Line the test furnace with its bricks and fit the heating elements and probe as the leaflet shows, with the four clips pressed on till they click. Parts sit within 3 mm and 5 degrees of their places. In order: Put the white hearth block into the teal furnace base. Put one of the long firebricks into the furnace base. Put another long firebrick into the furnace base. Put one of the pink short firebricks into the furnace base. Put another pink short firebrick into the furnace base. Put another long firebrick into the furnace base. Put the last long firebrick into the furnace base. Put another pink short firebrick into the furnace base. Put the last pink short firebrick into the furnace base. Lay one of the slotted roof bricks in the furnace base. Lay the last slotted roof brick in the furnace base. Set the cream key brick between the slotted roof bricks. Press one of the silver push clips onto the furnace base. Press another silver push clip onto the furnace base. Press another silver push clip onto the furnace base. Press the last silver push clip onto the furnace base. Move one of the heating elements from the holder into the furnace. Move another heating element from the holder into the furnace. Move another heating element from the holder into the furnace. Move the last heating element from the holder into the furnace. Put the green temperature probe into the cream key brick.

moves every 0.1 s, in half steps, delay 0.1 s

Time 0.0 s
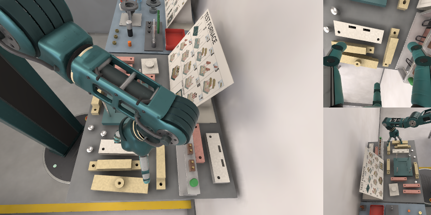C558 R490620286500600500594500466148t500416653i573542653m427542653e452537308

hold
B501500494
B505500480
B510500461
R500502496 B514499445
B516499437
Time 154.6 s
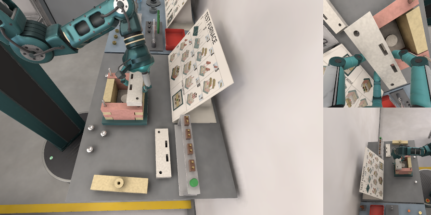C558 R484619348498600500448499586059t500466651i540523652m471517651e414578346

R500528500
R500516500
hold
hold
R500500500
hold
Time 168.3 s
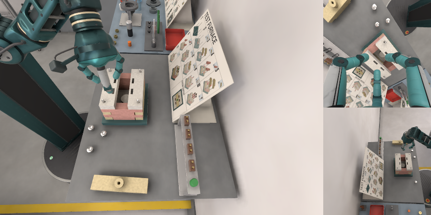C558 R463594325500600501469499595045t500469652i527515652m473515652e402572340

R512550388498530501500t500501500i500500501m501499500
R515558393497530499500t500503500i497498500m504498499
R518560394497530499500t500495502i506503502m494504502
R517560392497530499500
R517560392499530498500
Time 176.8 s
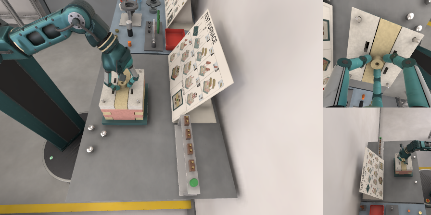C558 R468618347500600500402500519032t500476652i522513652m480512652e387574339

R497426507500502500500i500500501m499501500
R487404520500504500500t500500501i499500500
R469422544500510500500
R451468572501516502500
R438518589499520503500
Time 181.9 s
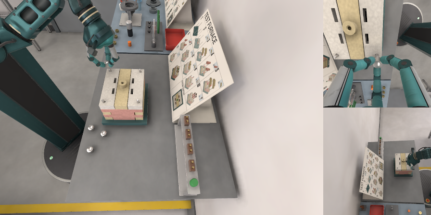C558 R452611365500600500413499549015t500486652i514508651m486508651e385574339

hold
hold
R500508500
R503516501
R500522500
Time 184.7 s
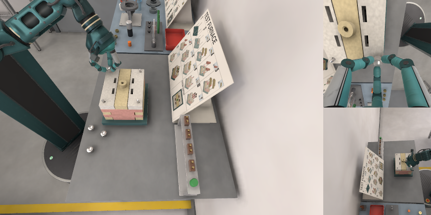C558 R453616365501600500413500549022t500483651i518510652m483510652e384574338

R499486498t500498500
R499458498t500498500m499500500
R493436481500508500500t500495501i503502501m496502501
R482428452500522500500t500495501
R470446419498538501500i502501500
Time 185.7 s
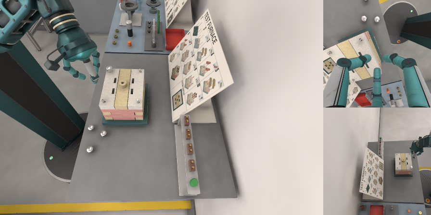C558 R442605336500600500444500583033t500475653i521512652m479512652e372573336

R468586416498540501500i501500500
R474602433497532499500
R482612450497524499500
R486614466497514499500
R493602481499508498500
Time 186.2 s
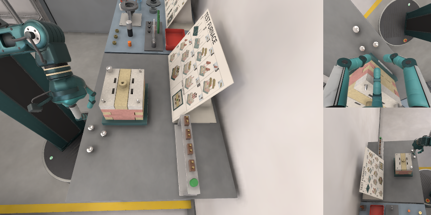C558 R436629318500600500470500595034t500475653i522513652m479512652e365572340

R496582493
R499552498499502498500
R500524500
R500506500
hold
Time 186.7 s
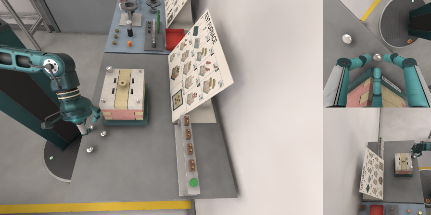C558 R435644317500600500473500596034t500475653i522513652m479512652e366572340

hold
R500516500
R500530500
R500536500
R498530501501500502500t500503500i498499500m502499500
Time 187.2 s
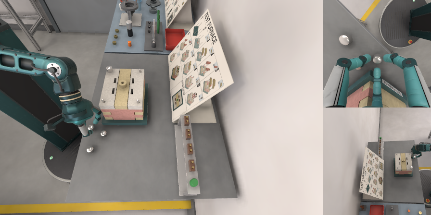C558 R435648317500600500472500596034t500475653i522513652m479512652e367572340

R498520501t500505500i496498500m504497500
Rt500505500
Rt500505500i496498500m505497500
Rt500505500i496498500m505497500
Rt500505500i496498500m505497500
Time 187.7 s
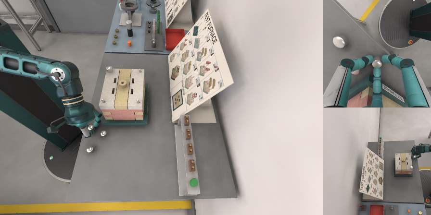C558 R435651317500600500472500596022t500482653i518510652m484509653e368573340

Rt500505500i496498500m502499500
Rt500505497i494497497m507496496
Rt500514492i483490490m518490489
Rt500521487i474485482m527484481
R500496500i475486483m526485482
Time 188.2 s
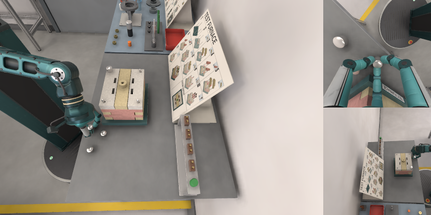C558 R435651317500600500472500596016t500485652i515509652m486508652e368572340

R500472500t500516491i480488487m521488486
R502442499t500516492
R503412501
R504394502t500518490i477487485m524486484
R509382506t500521488i474485482m526485481
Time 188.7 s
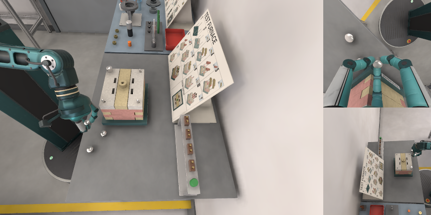C558 R436635317500600500472500596015t500485652i515509652m487508652e365572340

R515380509t500523487i472484480m529484479
R531384518
R546396528
R568430540
R578468545
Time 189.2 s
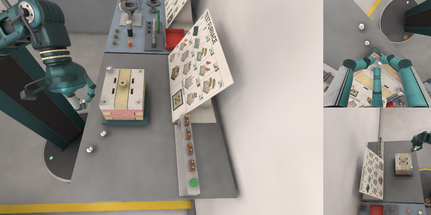C558 R444608323500600500472500596015t500485652i515509652m487508652e378574338

R561510537
R532532520t500517491i478488486m523487485
R509528506
R501510502t500519489i476486484m525486483
Rt500516492i480489488m521488487
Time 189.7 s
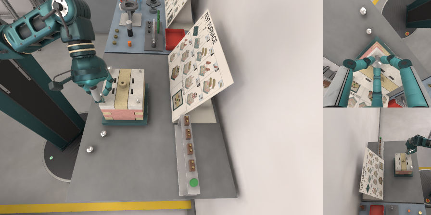C558 R453612328499600500472500596015t500485652i515509652m487508652e386574338

hold
R502502499
R503510498i480489487
R502516496499500498500
R501520497
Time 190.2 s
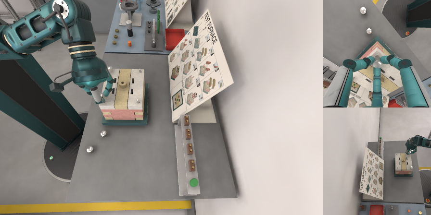C558 R453614328500600500472500596015t500485652i515509652m486508652e385574338

R499520498
R500520500
R500520500t500517490i478488486m523487485
R500518500t500516492i480489488m521488487
R499518498t500517491i478488487m522487486
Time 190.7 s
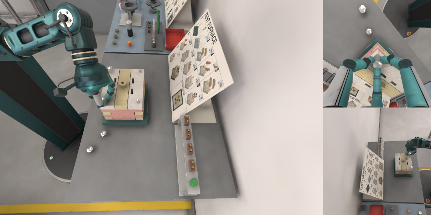C558 R453617328500600500472501596015t500485652i515509651m487508652e384574338

R499520498t500519489i476486484m525486483
R501516497t500521488i473485482m528484480
R501508497t500522487i472484481m529483479
R501500497
R501494497
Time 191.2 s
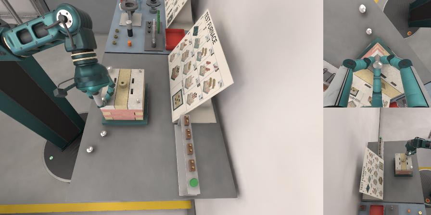C558 R453618328501600500472501596015t500486651i515509651m487508652e384574338

R499488498
hold
hold
Rt500517491i478487486m523487485
Rt500506497i492495496m508495496
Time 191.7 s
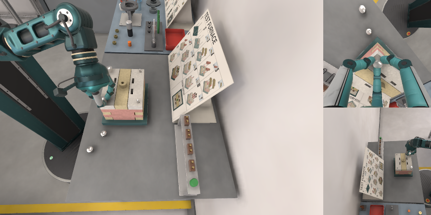C558 R453617328500600500472500596015t500486652i515508652m486508652e384574338

Rt500499500i501500500m499500500
hold
Rt500499499i501501499m499500499
Rt500498499i501501499m499501499
Rt500497500i503502500m498501499
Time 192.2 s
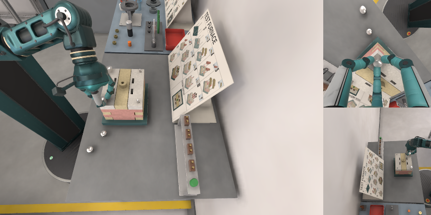C558 R453616328500600500472500596021t500483651i517510652m483510653e384574338

Ri502501500
R500496500t500498500i501500500
R500474500t500498500m499501500
R500450496t500495501i502501501m497502501
R492438479t500495501i503502501m496502501
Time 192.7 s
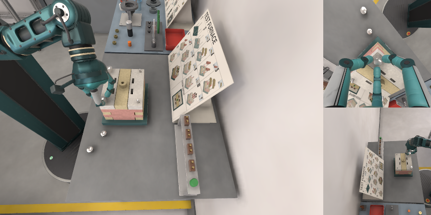C558 R453613328501600500472500596026t500479652i519511652m481511652e385574338

R483448461m497502500
R476498444
R472552433
R468584430
R469592432
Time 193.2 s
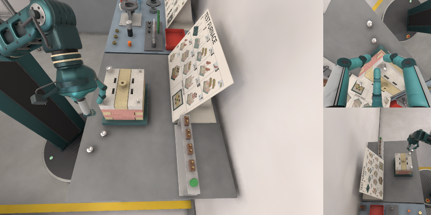C558 R448612315500600500472500596034t500475652i522513653m478513652e382574339

R471594436
R472594437
R473588439
R476580444
R484568463
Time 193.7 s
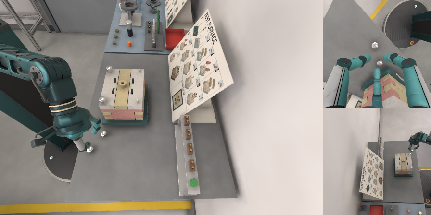C558 R441635298500600500472499596034t500475652i522513653m478513652e376574342

R491554482
R497532495
hold
hold
hold
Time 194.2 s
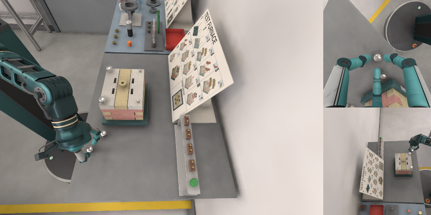C558 R440644295500600500472500596034t500475652i522513653m478513652e377574342

R500516500
R500530500
R500536500
R500532500t500503500i497498500m502499500
R500520500t500505500i495497500m504498500
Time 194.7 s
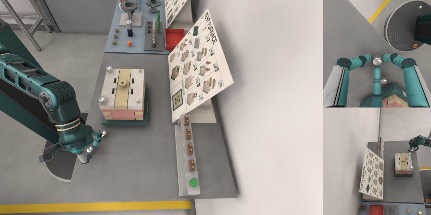C558 R439650295500600500472500596033t500476652i521512653m478513652e378574342

Rt500505500
Rt500505500i495497500m504498500
Rt500505500i495497500m504498500
Rt500505500i495497500m504498500
Rt500501500i499499499m504498500
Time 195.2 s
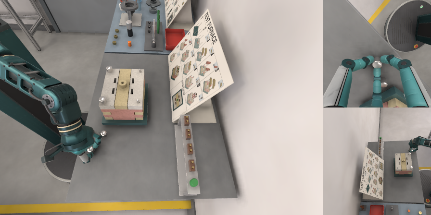C558 R440651295500600500472500596019t500483653i515509654m483510653e379574341

Rt500508496i488493493m511494494
Rt500517490i477487485m521488486
Rt500519489i476486484m522487485
R500494500t500516491i478487486m520489488
R501470502
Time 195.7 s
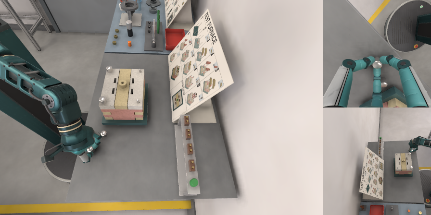C558 R439651295500600500472500596015t500485652i514508652m485508652e379574341

R507442507
R527420521t500516492
R549410535t500518490i476486483m522487485
R570414550t500520489i473484481m525486483
R584426561t500522487i471483478m527484480
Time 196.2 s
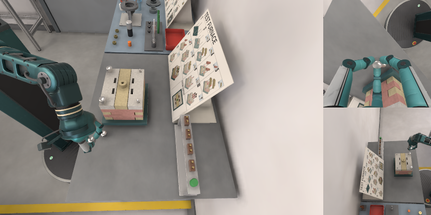C558 R448632302501600499472501596015t500485652i513508652m485508652e380574340

R590434566
R592434567
R591432568
R590432566
R587438566t500517491i477487485m521488487
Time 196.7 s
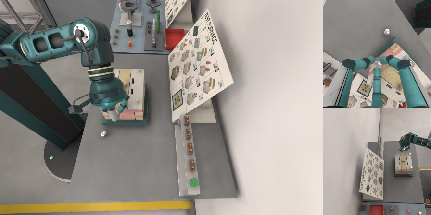C558 R468616317501600499472501596015t500485651i513508652m485508651e396573338

R581448560t500515492i479488487m519489488
R557486542
R531520523t500516492
R510526508t500517491i478487485m521488487
R501510502502500499500t500516492i479487487m519489488
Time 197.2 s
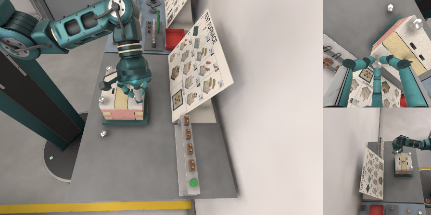C558 R483612329500600499472501596015t500485652i513508652m485508651e414569341

hold
hold
R500510500
R499518498
R499522498
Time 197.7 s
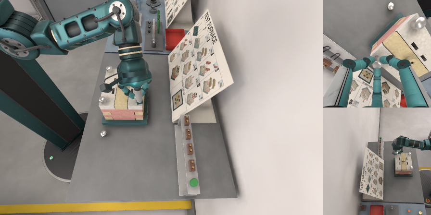C558 R483613328500600500473500596016t500485652i514508652m485509651e414569341

R499520498
R499520498
R500520500
R500518500
R500520500t500517491i478486485m521488487
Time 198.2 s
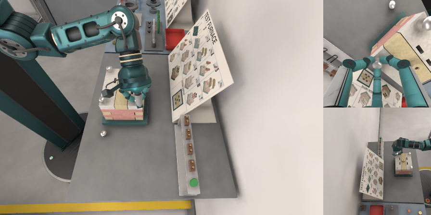C558 R483618328501600500473500596015t500485652i514508652m485508651e413569340

R500520500t500519489i475485482m523487485
Rt500521488i473483480m526485482
R500510500t500522487i471483479m527484481
R500502500
R500496500
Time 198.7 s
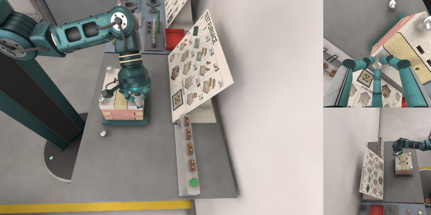C558 R483618328501600500472500596015t500485651i513508652m485508651e413569340

R500490500
R500490500t500520489i474485482m525486484
Rt500517491i477487485m521488487
Rt500519489i475485482m524486484
Rt500521487i472484479m527485481
R500492500500500500500t500517491i477487485m522487486
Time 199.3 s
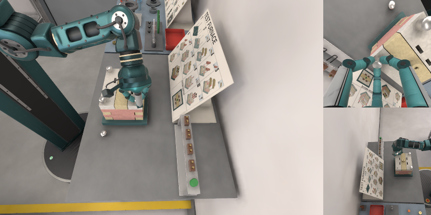C558 R483617328500600500472500596015t500485652i513508652m485509651e413569340

Rt500506497i492495496m508496496
Rt500499500i501500500m499500500
Rt500499500m499501500
Rt500498500i501501500m499501500
Rt500498500i501501499m498501500
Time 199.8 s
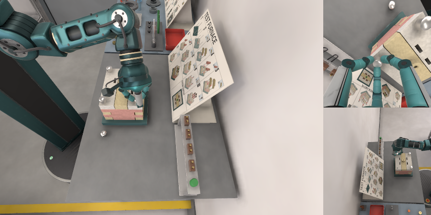C558 R483616328500600500472500596020t500482652i516509653m483510652e413569340

Rt500497499i502501499m498501499
Rt500498500
Rt500498500i502501500m499500500
hold
R499496498t500498500i502501500
R499474498t500499501m499500501
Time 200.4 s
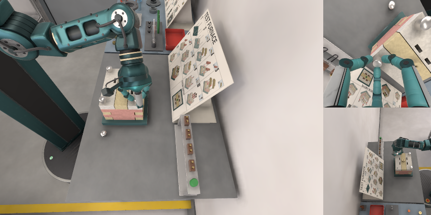C558 R483616328500600500472500596026t500479652i518510652m481511652e413569340

R496446498t500496501i503502501m497502501
R482422490500504500500i503502500
R461416480500510500500
R431440466500516500500
R407476455501520502500
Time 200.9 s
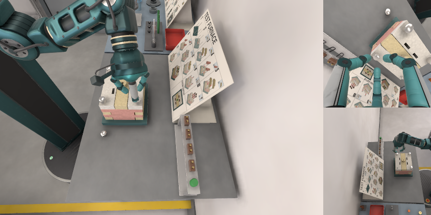C558 R478600325501600500477500597034t500475653i522513652m479512653e411570339

R398516451499522503500
R403548452499520503500
R420576461499516503500
R439596470500514500500
R458608479500510500500
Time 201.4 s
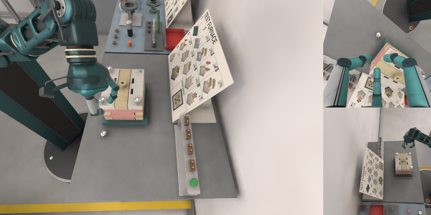C558 R456607315500600500492500600034t500475653i522513652m478512653e394574338

R470614486498506501500
R481614493498504501500
R490606495
R495584496
R497560499
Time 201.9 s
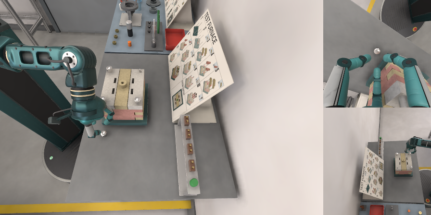C558 R449636311499600500498500600034t500475653i522513652m478512653e384574338

R500532500
hold
hold
hold
R500514500
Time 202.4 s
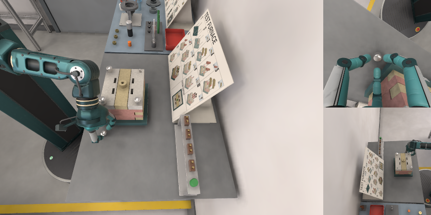C558 R449644311500600500498500600034t500475653i522513652m478512653e385574338

R500528500502502499500
R500534500
R498530501t500504500i498499501m503498500
R498518501t500506500i496498501m505497500
Rt500506500i496498500
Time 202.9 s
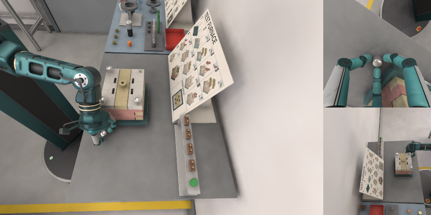C558 R449651311500600501499499600031t500477653i521512653m480512653e386574338

R500500500t500506500i495497500m505497500
R500500500t500506500i495497500m505497500
Rt500506500i495497500m505497500
Rt500502499i498499499m502499499
Rt500510494i487492492m513492492
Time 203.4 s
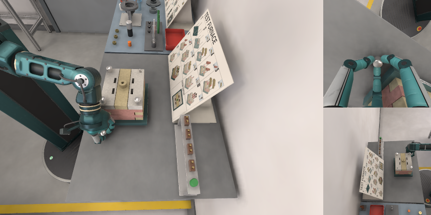C558 R449651311500600501499499600019t500484654i517510654m485509654e386574338

Rt500519489i476486484m524486484
Rt500525485i470483478m530483477
R500496500t500524486
R500472500m529483478
R501442502
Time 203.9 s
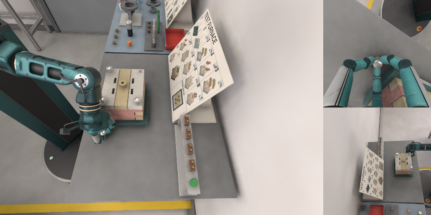C558 R449649311500600501499499600015t500486652i515509652m486508652e385574338

R503412505500498500500
R505394508500496500500
R510382515500492500500
R515380524500490500500
R524384534500486500500
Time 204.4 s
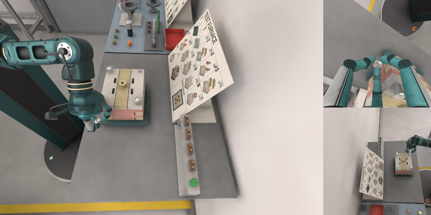C558 R450622314501600500494500600015t500486652i515509652m487508652e384574338

R532390546501482502500
R540402562501474502500
R549416578501468502500
R557440589501462502500
R562460598501460502500
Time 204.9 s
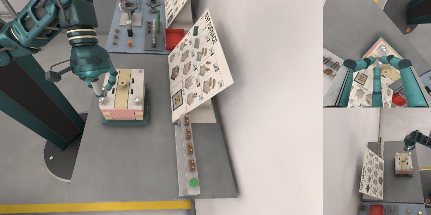C558 R459600329501600500474500597015t500486652i515509652m487508652e395574339

R565476603500458500500
R567486605500456500500
R567498605502456499500
R563514600503460501500
R551544584502466499500
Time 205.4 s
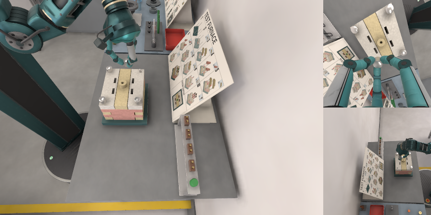C558 R477597358499600500437500578015t500486652i515509652m486508652e412569349

R538570559502476499500
R520576532503486498500
R508560512
R501536502
hold
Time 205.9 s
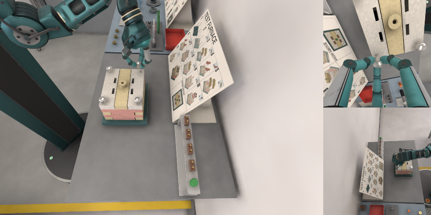C558 R482611366500600500428500570015t500486652i515509652m486508652e412569351

hold
R499502498
hold
R501510497498498501500
R502516499
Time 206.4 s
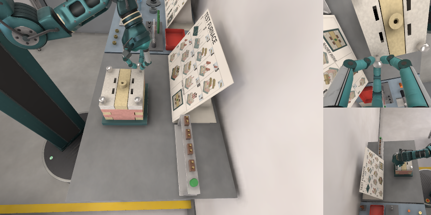C558 R482612366500600500428500570015t500486652i515509652m486508652e411569351

R502520499
R502520499
R500522500
R500520500
R499518498
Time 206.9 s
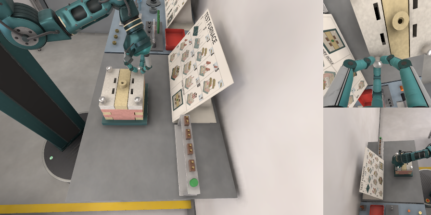C558 R483617366500600500428500569015t500486652i515509652m487508652e411569351

R499520498
R499522498
R500518500
R499510498
R499504498
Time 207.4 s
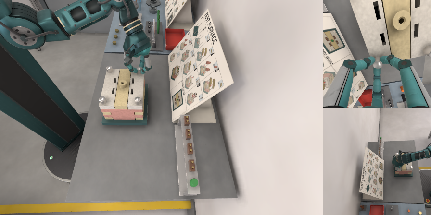C558 R483618366501600500428500569015t500486652i515508651m487508652e411569351

R499496498
R499492498
R499490498
hold
hold
